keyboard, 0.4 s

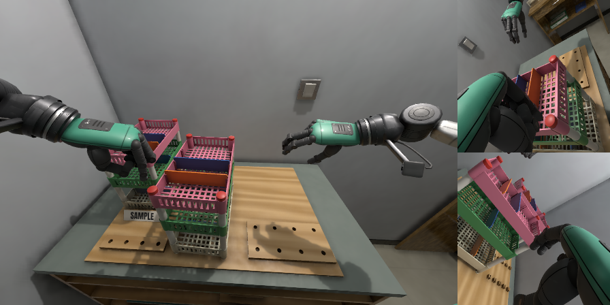R 200 247 354, -34 84 41, -91 -41 8, 70, tips 15 4 124, 23 89 125, 6 89 125, -10 41 66, -21 39 59. L -180 218 236, 16 98 9, -94 18 -29, 0, tips 21 -45 80, 17 -48 124, 6 -43 75, -10 -41 66, -22 -39 60. Base. Camera 1442, 0 56 83, 100 0 0

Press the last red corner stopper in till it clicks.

L> a49 r45 s44 index 0 -1 0
